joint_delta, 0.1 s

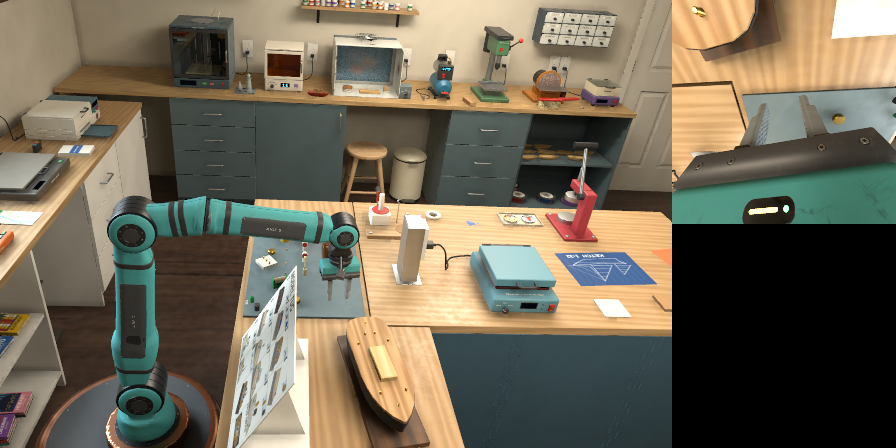R joints -7 0 99 0 81 -94, 652 69 111, 0 -1 -100, -98 -19 0, 41. Base. Camera 537 -1240 1127, 6 86 -51, 100 -4 6

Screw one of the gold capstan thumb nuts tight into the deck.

R441453569505478558500 B500500500
